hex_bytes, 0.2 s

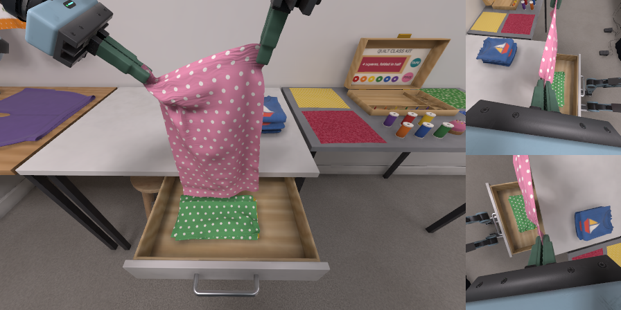R 50 71 326, -21 95 21, 0 -21 98, 2. L -158 100 326, 69 70 14, -1 21 -98, 2. Base. Head 0 42. Camera 1199, 0 67 74, 100 0 0

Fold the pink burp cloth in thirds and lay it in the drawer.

8167F28148027B87F0FFF8037FA7D5800800800FFF800800800800800
